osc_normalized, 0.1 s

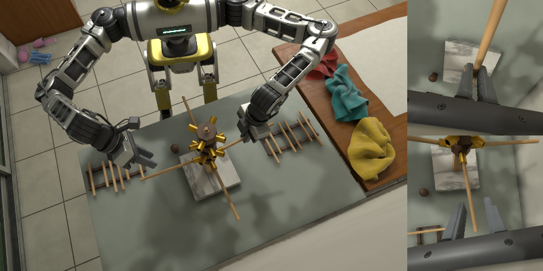R 535 -110 291, 15 54 -83, 87 32 37, 30. L 468 185 203, 5 -16 -99, 96 27 0, 9. Base. Camera 810 37 1005, -42 2 -91, 12 99 -4

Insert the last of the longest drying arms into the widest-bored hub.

[0.000, 0.000, 0.000, 0.000, 0.000, 0.000, 0.46, 0.004, -0.015, -0.003, 0.000, 0.000, 0.000, 1.00, 0.000, 0.000, 0.000]
